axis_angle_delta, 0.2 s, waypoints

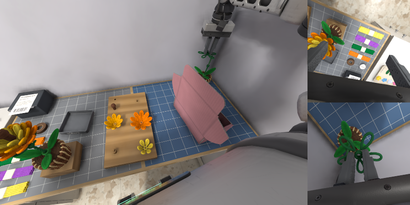R 509 -480 1016, 0 0 -100, 47 88 0, 15. L 266 360 1156, 0 0 -100, 0 100 0, 110. Base. Head -22 52. Camera 110 -29 1300, 57 -24 -78, -38 -92 0

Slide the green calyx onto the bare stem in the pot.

right position: -0.2 -2.6 -0.2; rotation: -0.96 -0.27 -0.03 0.1; gripper: 1.0
base: 0.0 0.0 0.0
head: 0.1 -0.1
